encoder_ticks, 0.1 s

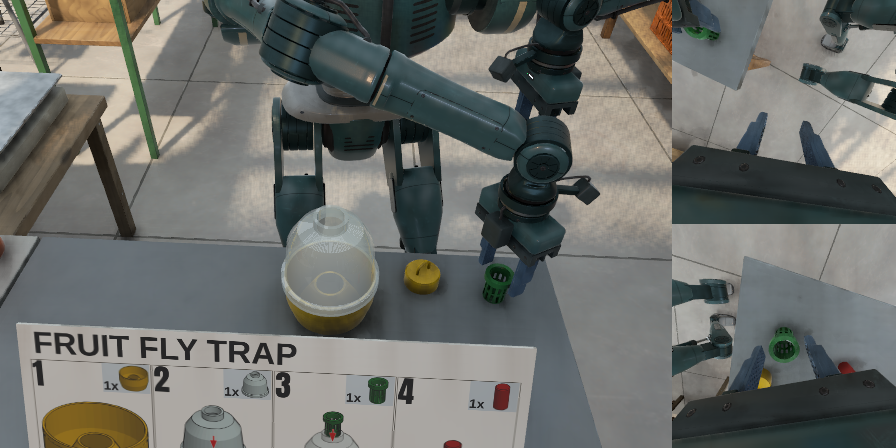R joints 100 -14 -115 62 -68 72 140, 465 122 54, 1 -1 -100, 94 33 1, 56. L joints 123 60 -112 140 -74 83 -9, 287 203 151, 0 0 -100, -100 -8 0, 46. Torso joints 329. Base. Camera 951 -184 643, -71 10 -69, 13 99 2
3189,1894,741,2749,1276,2864,3642,56,3449,2729,777,3643,1210,2989,1943,46,329,0,0,2048

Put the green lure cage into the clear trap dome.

3190,1894,742,2749,1277,2866,3641,31,3449,2729,777,3643,1209,2989,1943,46,329,0,0,2048
